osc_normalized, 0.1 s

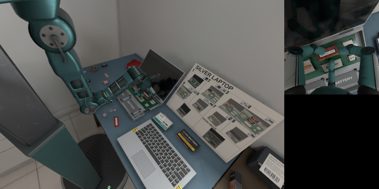R 394 -190 825, 17 -25 -95, -95 -29 -9, 38, tips 0 -27 136, 24 14 136, -24 14 136. Base. Camera -140 -401 1419, 63 29 -72, 49 -87 8

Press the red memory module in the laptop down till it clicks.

[0.010, 0.011, -0.013, 0.058, 0.039, 0.074, 0.59, 0.000, 0.000, 0.000, -0.010, -0.005, 0.000, 0.000, 0.000, 0.000, 0.000, 0.000, 0.000]
